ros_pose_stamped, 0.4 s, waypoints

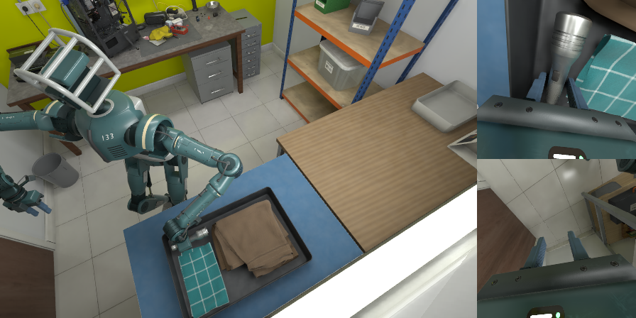R 402 -254 123, 14 8 -99, -44 90 1, 44. L 349 379 24, -3 -4 -100, 76 65 -5, 41. Base. Camera 502 697 1021, -52 -17 -84, -25 97 -4
right_pose: {position: {x: 0.4018, y: -0.2542, z: 0.1226}, orientation: {x: -0.223, y: 0.971, z: 0.025, w: 0.078}}
right_gripper: {position: 0.0439}
left_pose: {position: {x: 0.3492, y: 0.3794, z: 0.0242}, orientation: {x: -0.420, y: -0.907, z: 0.023, w: 0.005}}
left_gripper: {position: 0.0409}
base: {forward: 0.0000, left: 0.0000, turn_left: 0.000}

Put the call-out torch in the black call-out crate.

right_pose: {position: {x: 0.4018, y: -0.2542, z: 0.1227}, orientation: {x: -0.223, y: 0.971, z: 0.025, w: 0.078}}
left_pose: {position: {x: 0.3487, y: 0.3802, z: 0.0665}, orientation: {x: -0.420, y: -0.907, z: 0.023, w: 0.005}}
base: {forward: 0.0000, left: 0.0001, turn_left: 0.000}
